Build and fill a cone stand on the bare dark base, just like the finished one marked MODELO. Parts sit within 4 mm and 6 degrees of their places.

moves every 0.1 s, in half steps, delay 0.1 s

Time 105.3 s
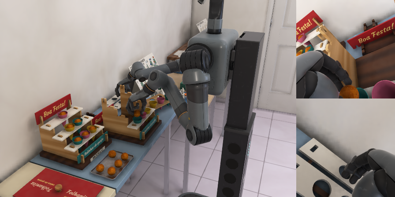C525 R462695687500600500408500540057t516510624i527584625m506584625r487540566e574633678 L488673581498600501600502495028t517475624i526431625m506431625r487459559e556659507

L502524499501500502500
L500516500t500495499i500503499
L500508500t500498500i500501500m500501500
Lt500501500i500499500m500499500
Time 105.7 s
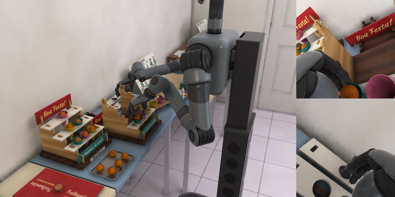C525 R462695687500600500408500540057t516510624i527584625m506584625r487540566e574633678 L489678581497600501600503494028t517475624i526431624m506431625r487459559e558658505

Lt500501500i500498500m500498500
Lt500502500i500498500m500498500
hold
hold
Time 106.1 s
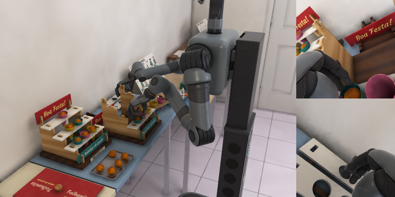C525 R462695687500600500408500540057t516510624i527584625m506584625r487540566e574633678 L489678581497600501600503494032t516477624i526429625m506429625r487459559e558658505

Lt500502500m500499500
hold
Lm500499500
hold
L500498500
L500486500m500499500
L499472498t500503500i500497500m500497500r500500501
L493458492500498500500t500506500i501494500m500494500r500501504
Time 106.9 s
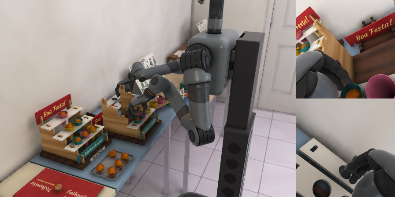C525 R462695687500600500408500540057t516510624i527584625m506584625r487540566e574633678 L489676581497600501600503495034t516479624i526428625m506427625r487459559e557658506

L483454481500496500500r500501505
L467464459499494498500r500501505e483502500
L451478439499492498500e486498484
L446500428499492498500i500499500r500500502
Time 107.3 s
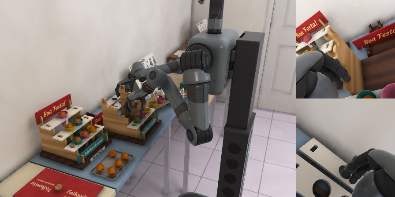C525 R462695687500600500408500540057t516510624i527584625m506584625r487540566e574633678 L483668575498600501600502498045t516484624i526423625m506422625r487460565e554659506

L446518423500490500500
L450532422500490500500r500500501
L452542423500492500500
L456548426500492500500
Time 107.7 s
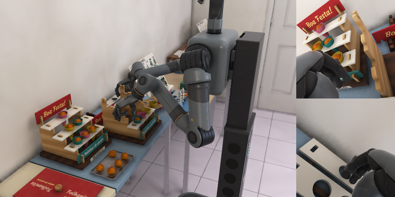C525 R462695687500600500408500540057t516510624i527584625m506584625r487540566e574633678 L472672558499600501600501505046t516485624i526422625m506422625r487460566e557656499

L458552428500490500500
L464554432500490500500e512486473
L470554438498492501500
L476548449498496501500
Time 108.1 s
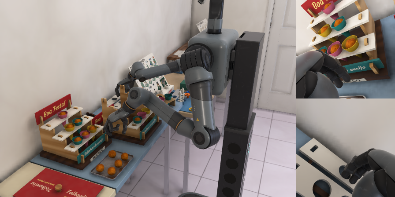C525 R462695687500600500408500540057t516510624i527584625m506584625r487540566e574633678 L464684543499600501599500511046t516485624i526422625m506422625r487460567e560653493

L482540460
L488528472
L493520481
L497510492
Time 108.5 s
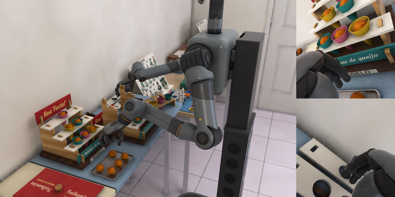C525 R462695687500600500408500540057t516510624i527584625m506584625r487540566e574633678 L460691535499600500599501512046t516485624i526422625m506422625r487460567e561652491

hold
hold
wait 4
L501498502
hold
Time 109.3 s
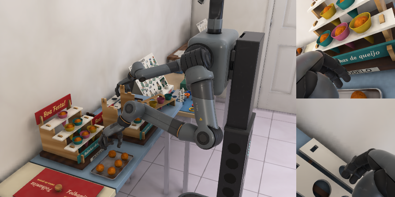C525 R462695687500600500408500540057t516510624i527584625m506584625r487540566e574633678 L460692534499600500599501512046t516485624i526422625m506422625r487460567e562652491

hold
hold
L497514499499500498500
L497526499
